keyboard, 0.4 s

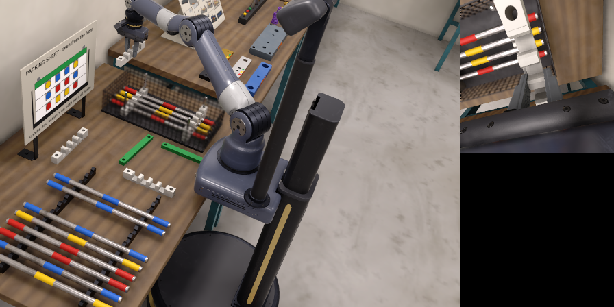R -177 1108 1840, 0 100 0, -94 0 35, 24. Base. Camera 2137, 14 64 76, 98 -21 0

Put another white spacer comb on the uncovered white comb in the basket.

> d17 f13 s22 x24
